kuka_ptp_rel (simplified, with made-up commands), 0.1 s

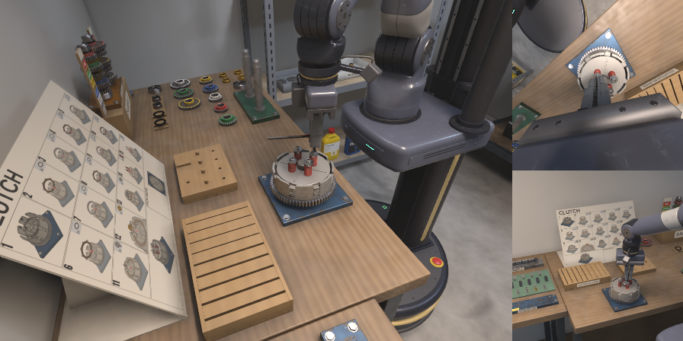R joints -29 21 99 0 59 -131, 393 186 1013, 1 1 -100, 34 94 1, 4. Torso joints 525. Base. Camera 635 631 1344, -20 -75 -63, -95 31 -8

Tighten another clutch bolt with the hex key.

PTP_REL {A1 0.02, A2 0.05, A3 0.44, A4 -0.15, A5 -0.84, A6 -0.54}
GRIP(0.3)
